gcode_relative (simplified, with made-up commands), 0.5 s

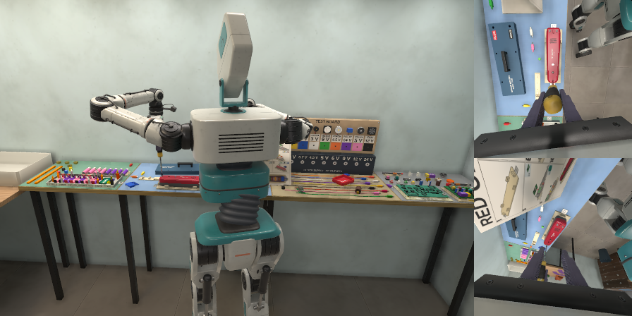R 399 18 242, 0 68 -73, -100 0 0, 44. L 430 297 222, 0 0 -100, -99 11 0, 35. Base. Camera -1049 264 712, 91 -23 -35, -24 -97 2

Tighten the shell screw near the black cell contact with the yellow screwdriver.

T2 G91 G1 X3.6 Y-3.3 Z0.0 A0.2 B0.0 C-46.1 S1.4
